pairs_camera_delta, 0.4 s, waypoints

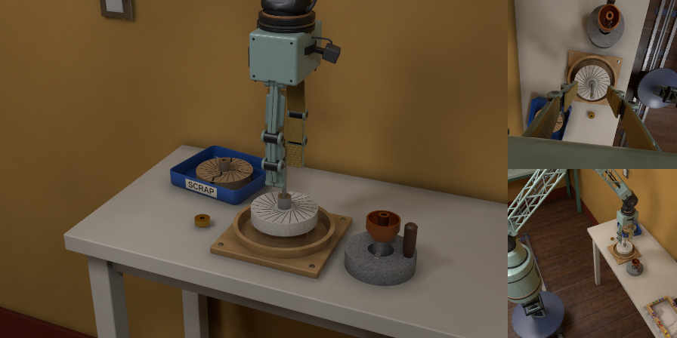R 54 -9 1181, 1 90 44, -41 41 -82, 76. Camera 661, -1 -90 -44

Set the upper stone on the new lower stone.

position x=+28 y=-56 z=-45 rotation rx=-0.3 ry=-0.1 rz=+0.2
